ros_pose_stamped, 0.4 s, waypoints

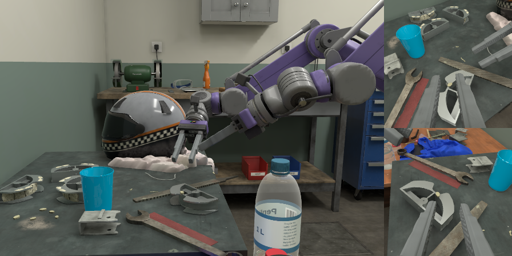R 676 -88 99, 29 82 -50, 94 -33 0, 35. L 627 29 162, 72 -40 -57, -48 -88 0, 22. Camera 719 830 347, -7 -98 -18, -100 7 1
right_pose: {position: {x: 0.6763, y: -0.0883, z: 0.0992}, orientation: {x: -0.707, y: -0.500, z: -0.408, w: 0.289}}
right_gripper: {position: 0.0350}
left_pose: {position: {x: 0.6271, y: 0.0289, z: 0.1619}, orientation: {x: 0.858, y: -0.218, z: 0.451, w: 0.116}}
left_gripper: {position: 0.0224}

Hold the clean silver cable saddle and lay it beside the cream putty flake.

right_pose: {position: {x: 0.6833, y: -0.0749, z: 0.0772}, orientation: {x: -0.707, y: -0.500, z: -0.410, w: 0.287}}
left_pose: {position: {x: 0.6366, y: 0.0221, z: 0.1419}, orientation: {x: 0.858, y: -0.219, z: 0.450, w: 0.116}}
